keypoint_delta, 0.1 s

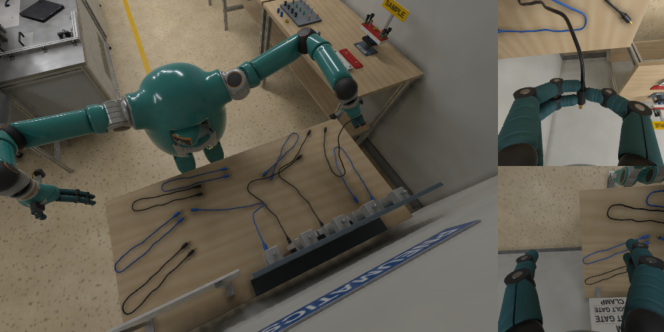R -579 719 222, 0 100 0, 92 0 40, 126, tips 0 -75 146, 12 74 147, -12 74 147. L 460 733 614, 54 83 14, -24 -1 97, 6, tips 0 13 129, 12 -8 130, -12 -11 130. Base. Camera 974, 2 88 47, 100 -2 0

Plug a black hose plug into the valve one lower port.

R500500500 L475464497545472465534471476t500490495i500507496m500509496 B500500500
